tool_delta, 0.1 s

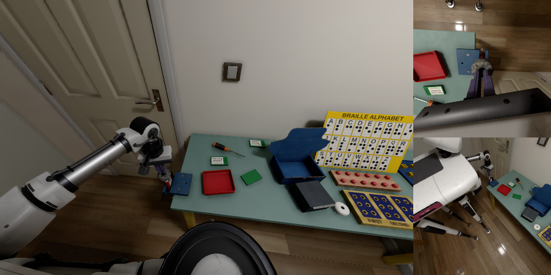R -183 494 311, 0 100 0, -99 0 -16, 7. Base. Camera 654, 0 70 71, 100 0 0

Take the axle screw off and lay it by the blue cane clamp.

R500500499500501442493 B500500500
